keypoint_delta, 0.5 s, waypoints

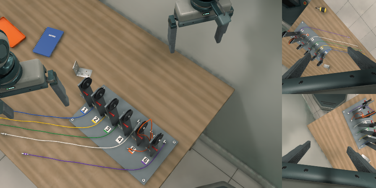R 128 703 489, 0 100 0, -97 0 -23, 128. L -283 651 274, 0 100 0, -97 0 -23, 128. Camera 1041, -4 91 42, 100 4 0

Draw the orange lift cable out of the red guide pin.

R389593371527472394539521555 L500500500500500500500500500
